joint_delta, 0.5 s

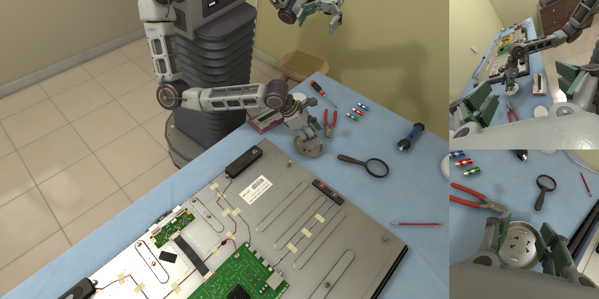R joints 20 19 -21 99 -151 65 -5, 689 -138 68, 63 34 -70, 48 -88 1, 58. L joints 25 31 -10 122 -88 84 -42, 487 80 323, 8 -89 -44, -99 -3 -12, 112. Torso joints 313. Camera 856 -833 818, -39 46 -80, 75 66 0

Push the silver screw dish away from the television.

R482493502476495466482500
